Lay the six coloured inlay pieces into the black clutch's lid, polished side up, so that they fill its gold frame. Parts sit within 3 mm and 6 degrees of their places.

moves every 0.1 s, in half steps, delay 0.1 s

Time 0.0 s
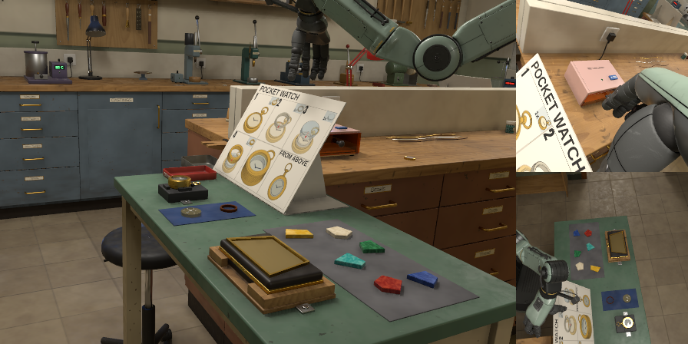C515 R531522602490599505541500591115t519487648i527625649m505626650r484626645e601505546

hold
B503500505
B510500517
B518501532
R493502493 B524501543
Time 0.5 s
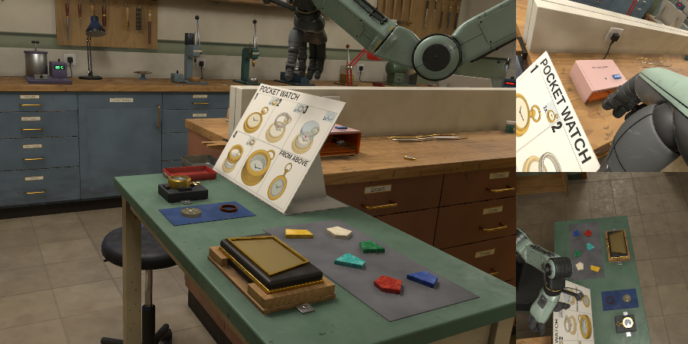C515 R525521593489599504536500593115t519487648i527625649m505626650r484626645e596505539

B527501545
R497500494 B525501541
B519501532
R507496505 B509500517
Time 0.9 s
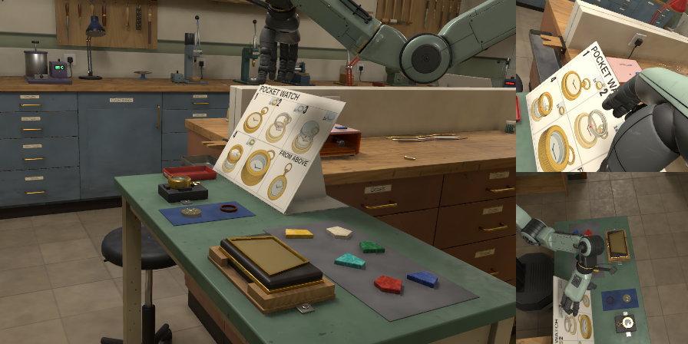C515 R507522567490599503525499597115t519487648i527625649m505626650r484626645e587505525

R507496509
hold
hold
hold
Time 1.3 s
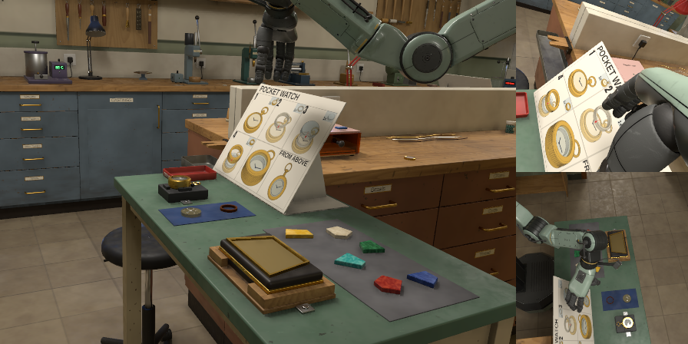C515 R507521565489599503524500597115t519487648i527625649m505626650r484626645e585505522

hold
hold
hold
hold
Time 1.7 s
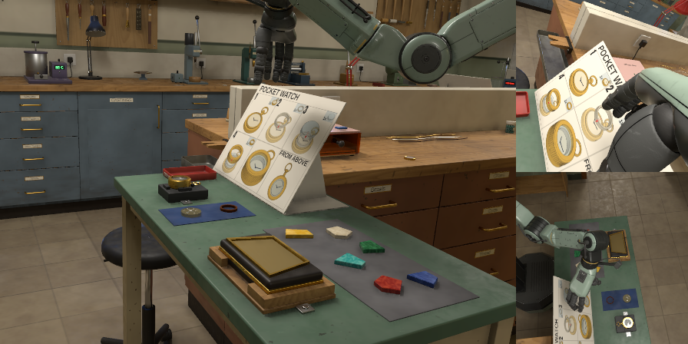C515 R507521564489599503524500597115t519487648i527625649m505626650r484626645e585505522

hold
hold
Ri499500500m500497500
Ri497500500m500477497r500485501
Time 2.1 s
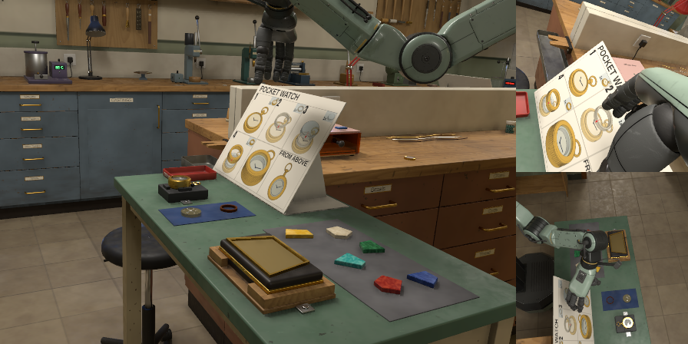C515 R506522564489599503524500597115t519487648i527625649m505625650r484626645e585505522

Ri495500500m501444479r500454492
Ri494500499m502435451r502428461
Rm502455447r503441442
Rm502483464r503472449
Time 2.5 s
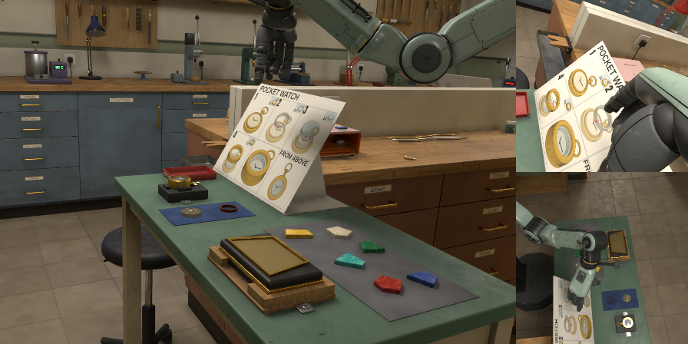C515 R507521565489599503524500597085t519487648i521622650m507560614r485561622e585505522

Rm501497486
Rm500500495r500499492
Rt500501500i499501500m500500498r500501495
R507510491502490500500t500504501i499497500r500501496
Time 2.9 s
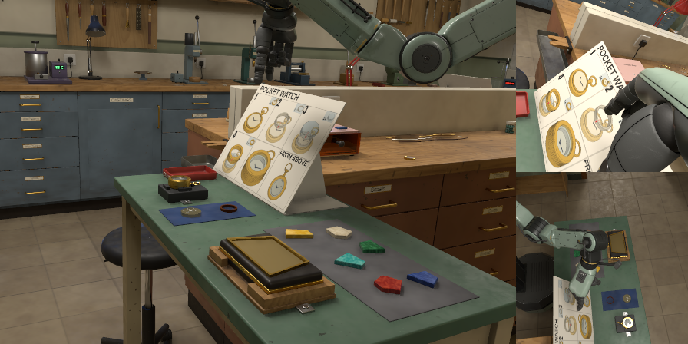C515 R507521564489599503524500597080t520487648i520620650m508553590r487547583e585505522

R515524480502474498500t500507501i499494500
R525532466504456497500t500509501i500491500
R534530455506444497500t500510501i500491500
R539530448505436495500t499510500i500490500
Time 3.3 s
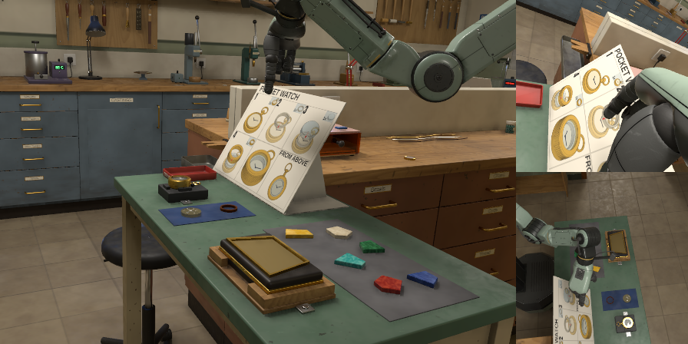C515 R511527558490600503494497600065t520497649i520610650m508552590r487548580e596518518

R540532445505432495500t500511500i500490497
R540532445505430495500t500510499i500489491
R540530445503428495500t500508497i501490486
R540528445501428496500t500509491i500496492
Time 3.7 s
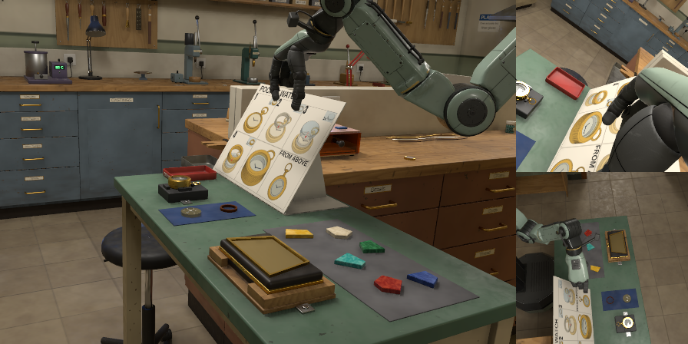C515 R519533547493600503449494586046t520509649i520597644m508552590r487548580e609529516

R542528445501430496500t501510484i501497492
R540528445501430496500t502510492i500498501
R540530445501430496500t500508501i502490494m500500497r500500497
R540530445501428496500t500499499i501498496m500500501r499500500
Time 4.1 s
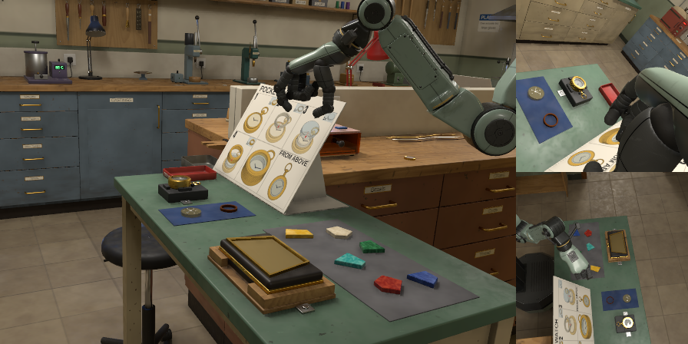C515 R530540533495600503409494541030t521523638i521590636m508552589r487548579e628540515

R540530445499428494500t500500496i500501500m500500501r500500501
R540532445499430494500t500505494i500498502m500500499r500500499
R538534446497430494500t500499496i500502499m500501500r500500501
R538538444497428494500t500499500i500500499m500500499r501500500
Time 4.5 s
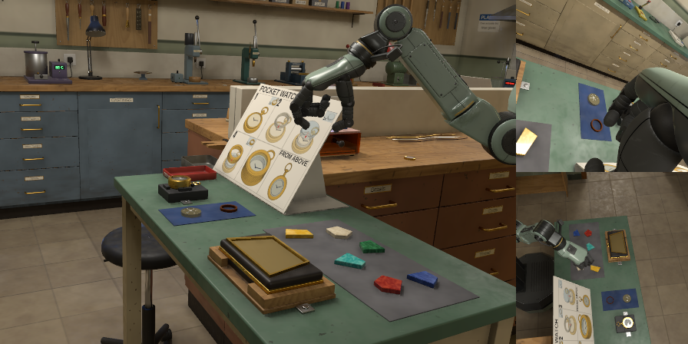C515 R538546523497600502400497494026t521525633i522588635m508552588r486548579e635542516

R540542445497428494500t500503500i500497498m500500498r500500498
R536542454497440496500t500499499i500501500m500500501r500500501
R524538468497458496500t500502498i500498499m500500499r500500499
R511530482497476496500t501497497i500504499m500500502r500500502
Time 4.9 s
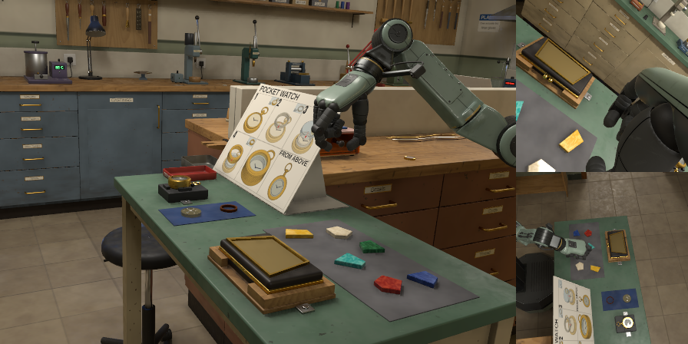C515 R546555511499600501416500446027t521524632i522588633m508553588r487548579e641544516

hold
R500504500
hold
Rt500499500
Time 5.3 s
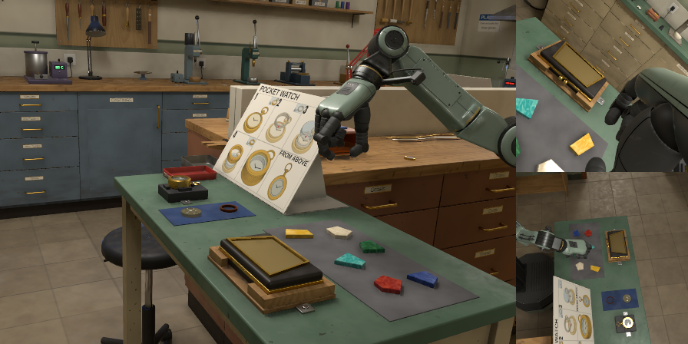C515 R547557510500600500418500442030t522522630i522591632m508553589r487548580e641544516

R500514502
R500538502
R502566502
R505590503
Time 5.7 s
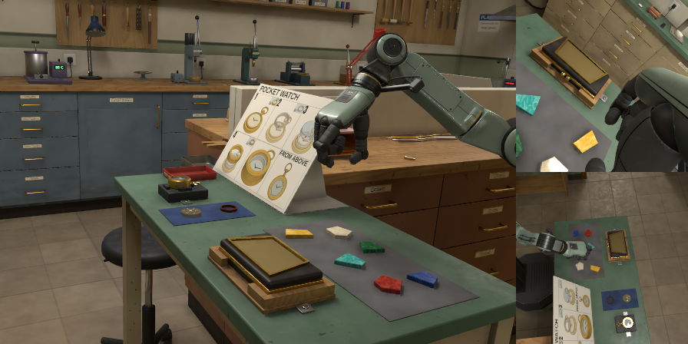C515 R547563510500600500418500443031t522522630i522591632m508553589r487548580e643545516

R505604505
R505608507
R505596505
R504572501
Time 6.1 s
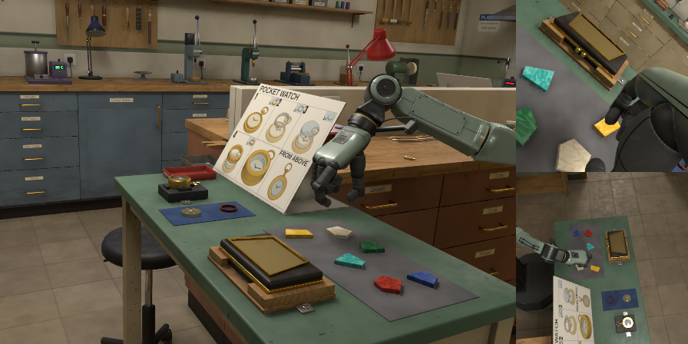C515 R548588512501600500418500442031t522522630i522591632m508553589r487548580e652547514

R502542500
hold
R500502500
hold
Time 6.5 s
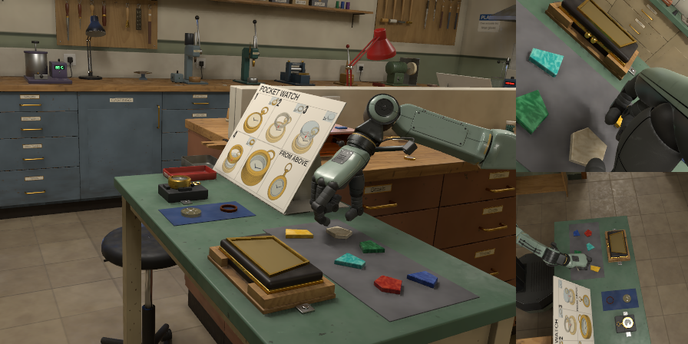C515 R548593512500600500418500443031t522522630i522591632m508553589r487548580e653547514

hold
R500512500
R500524500
R500530500
R498526502
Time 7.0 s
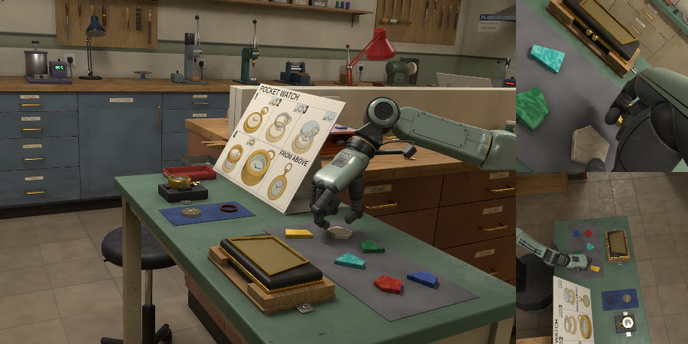C515 R548597512500600500418500443031t522522630i522591632m508553589r487548580e653547514

R500516502
R500504500
hold
hold
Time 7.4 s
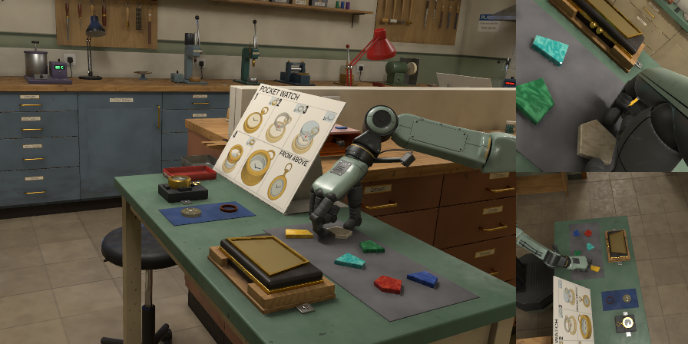C515 R548599512500600500418500443031t522522630i522591632m508553589r487548580e654547514

R500502500
R500506500
hold
hold
R500498500
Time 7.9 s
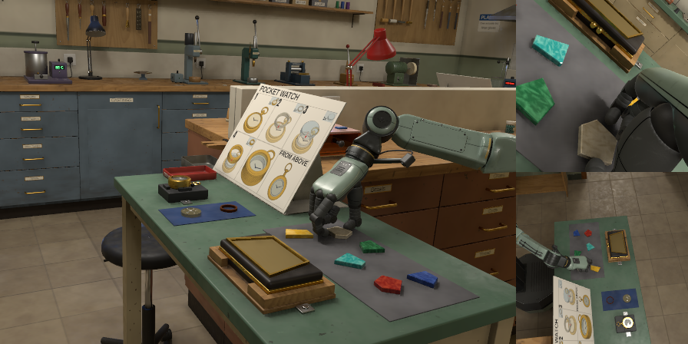C515 R548600512499600500418500443031t522522630i522590631m508553589r487548580e654547514

R500494500t500502499i500498500
Rt500505499i500495499
hold
hold
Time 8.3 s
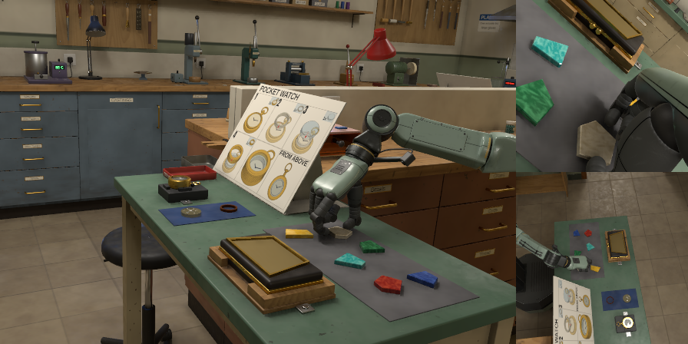C515 R548599512500600500418500443025t522526629i522587631m508553589r487548580e654547514

Ri501495500
Rt501504500i501495500
Ri501495500
Rt500502500i500498500
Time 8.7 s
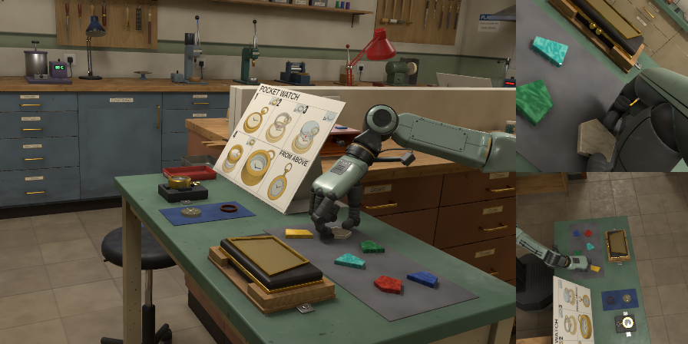C515 R548599512500600500418500443020t522528629i523582631m508553589r487548580e653547514

Rt500501499i500498499m500500499r500500499
Rt500503498i500496498m500500497r500500497
Rt500505498i501494498m500500496r500500496
Rm500500496
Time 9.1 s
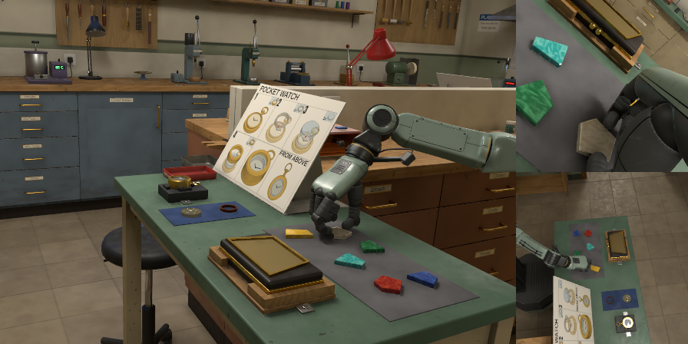C515 R548599512500600500418500443020t522528629i523582630m508553587r487548577e653547514

Rt500506498i501493498m500500496r500500497
Rm500500496r500500497
Rm500500496r500500497
Rm500500496r500501497
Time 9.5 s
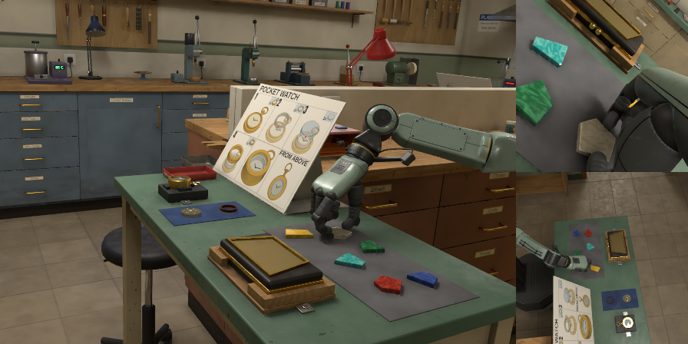C515 R548599512500600500418500443020t522529629i523582631m508553582r487549573e653547514

Rm500500496r500501497
hold
Rm500501497r500501497
R500496500
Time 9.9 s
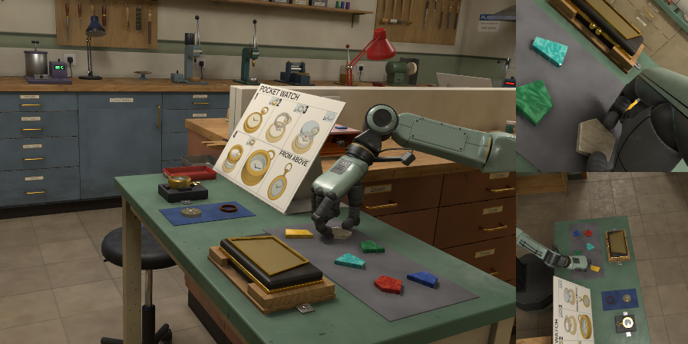C515 R548599512500600500418500443020t522529629i523582631m508553577r487550570e653547514

R497476496
R490454489500502500500r500501498
R474438474498506500500
R457434454498510500500
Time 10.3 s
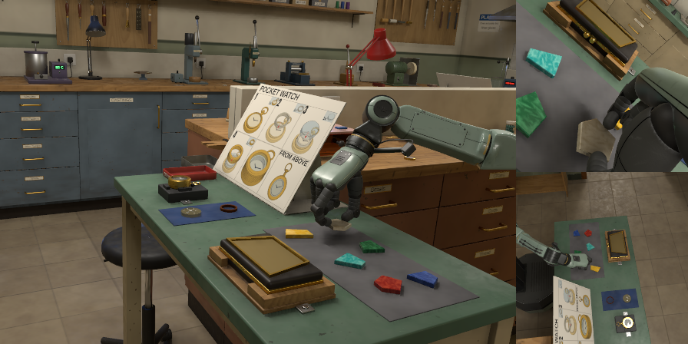C515 R546592510500600500417500444020t522529629i523582631m508554576r487551568e653547514

R444446440500514500500
R435462431500516500500
R430476426500516500500
R430486424500516500500
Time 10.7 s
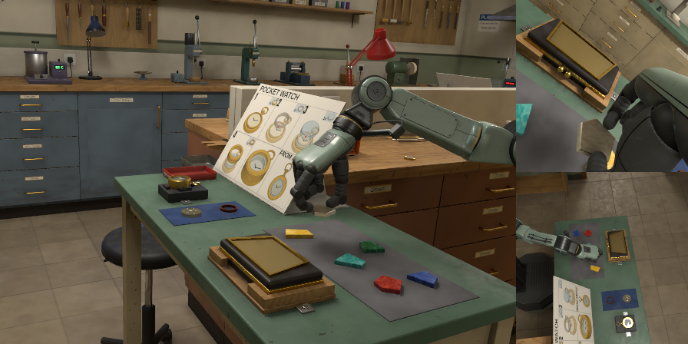C515 R534581497500600500412500453020t522529629i523582631m508554576r487551567e643545512

R430494424500516502500
R430502424500516502500
R430510424498516502500
R434514427498516502500
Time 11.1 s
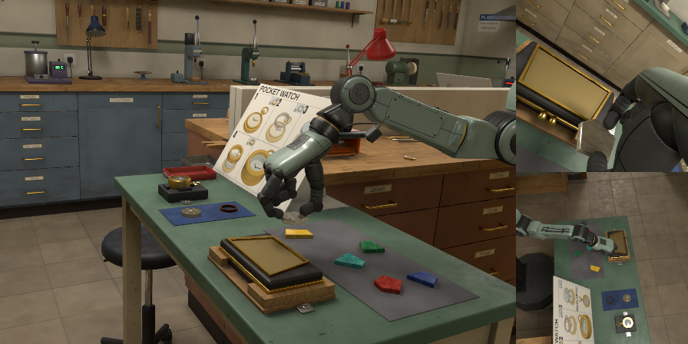C515 R518581480501600500407501464020t522529629i523582631m508554576r487551567e630541506

R449518445500512502500
R466518465500508502500
R485512484
hold
